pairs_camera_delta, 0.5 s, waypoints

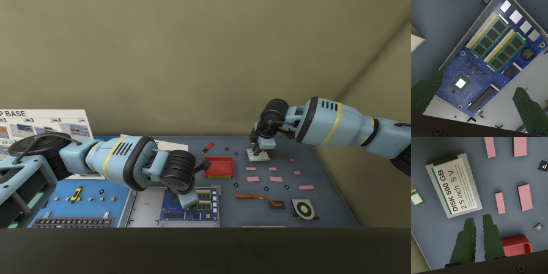R 214 61 589, 0 64 77, 0 77 -64, 12. L -65 208 483, -2 64 77, 45 70 -56, 96. Base. Head 0 50. Camera 585, 0 -64 -77

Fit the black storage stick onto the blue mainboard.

R: position x=-1 y=+1 z=+0 rotation rx=+0.3 ry=-0.1 rz=-0.4 | L: position x=+80 y=-32 z=+40 rotation rx=-0.5 ry=+16.0 rz=+19.2 | base forward=+0 left=-1 turn_left=+0.0 | head pan=+0.1 tilt=-0.1
